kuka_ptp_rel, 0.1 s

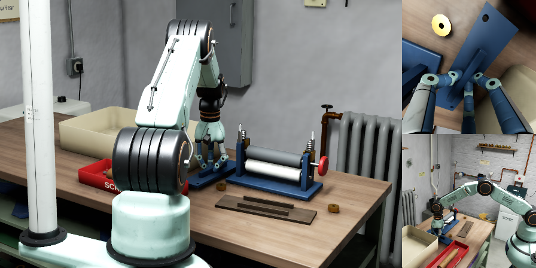R joints -14 54 67 -1 55 -63, 615 153 34, -1 0 -100, 21 98 0, 5, tips 0 -21 145, 3 2 146, -6 3 145. Torso joints 319. Base. Camera -835 -469 638, 87 39 -30, 41 -91 0

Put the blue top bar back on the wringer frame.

PTP_REL {A1 -0.11, A2 -1.71, A3 -0.37, A4 -0.20, A5 2.03, A6 0.44}
GRIP(49.1)
